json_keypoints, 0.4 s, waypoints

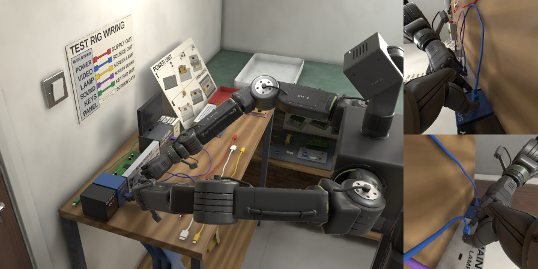R 703 38 39, 77 1 -64, 1 100 2, 6, tips 11 25 104, 13 51 105, 6 37 55, -8 35 49, -18 34 45. L 705 126 39, 75 -2 -66, 0 100 -3, 7, tips 12 -25 104, 13 -50 105, 6 -37 54, -9 -36 49, -18 -35 44. Base. Camera 163 929 851, 30 -80 -53, -93 -36 1
{"right": {"points": [611.4, 37.3, 116.4, 703.1, 24.8, 38.9, 703.5, 51.1, 39.5], "thumb": [11.4, 25.3, 104.4], "index": [13.1, 50.9, 105.3], "middle": [5.8, 37.4, 54.8], "ring": [-8.1, 35.4, 49.1], "little": [-18.1, 34.3, 44.6]}, "left": {"points": [614.1, 128.6, 118.1, 704.7, 139.4, 39.0, 704.7, 112.8, 39.8], "thumb": [12.3, -24.5, 104.1], "index": [13.1, -50.4, 104.7], "middle": [5.7, -37.1, 54.4], "ring": [-8.6, -35.6, 48.7], "little": [-17.9, -34.5, 44.3]}, "base": [0.0, 0.0, 0.000]}

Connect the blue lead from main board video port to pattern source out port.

{"right": {"points": [617.2, 36.7, 115.5, 708.9, 27.4, 38.1, 709.2, 47.4, 38.6], "thumb": [13.3, 36.7, 101.3], "index": [15.0, 39.0, 101.4], "middle": [5.7, 37.4, 53.8], "ring": [-8.1, 35.9, 48.1], "little": [-17.9, 34.8, 43.5]}, "left": {"points": [620.5, 129.0, 117.4, 711.1, 136.6, 38.5, 711.1, 116.6, 39.0], "thumb": [13.7, -34.8, 101.1], "index": [14.9, -40.5, 101.2], "middle": [5.7, -37.6, 53.2], "ring": [-8.7, -36.2, 47.5], "little": [-17.9, -35.0, 43.7]}, "base": [-0.1, 0.0, 0.000]}
